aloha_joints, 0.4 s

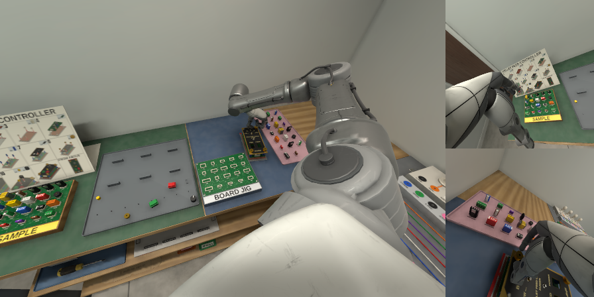R joints 52 77 -77 93 72 -96 160, 519 -612 58, 0 1 -100, -63 -78 -1, 14, tips 16 29 122, 18 72 124, 7 47 72, -11 46 64. L joints 51 73 -16 127 73 -99 54, 580 345 417, 0 0 -100, -100 0 0, 104, tips 9 10 133, 25 -112 135, 6 -113 135, -11 -113 131. Torso joints 827. Base. Head -39 48. Camera 116 -50 644, 51 -42 -75, -63 -77 0
[0.892, 1.282, -0.281, 2.213, 1.269, -1.730, 0.943, 1.00, 0.009, 0.010, 0.133, 0.025, -0.112, 0.135, 0.006, -0.113, 0.135, -0.011, -0.113, 0.131, 0.901, 1.340, -1.348, 1.626, 1.257, -1.673, 2.798, 0.14, 0.016, 0.029, 0.122, 0.018, 0.072, 0.124, 0.007, 0.047, 0.072, -0.011, 0.046, 0.064, 0.827, 0.000, 0.000, 0.000, -0.686, 0.844]

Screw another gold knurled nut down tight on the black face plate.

[0.894, 1.283, -0.279, 2.214, 1.273, -1.732, 0.944, 1.00, 0.009, 0.010, 0.133, 0.025, -0.112, 0.135, 0.006, -0.113, 0.135, -0.011, -0.113, 0.131, 0.859, 1.446, -1.411, 1.814, 0.988, -1.486, 2.531, 0.14, 0.016, 0.029, 0.122, 0.017, 0.073, 0.124, 0.007, 0.047, 0.080, -0.011, 0.044, 0.071, 0.826, 0.000, 0.000, 0.000, -0.684, 0.844]
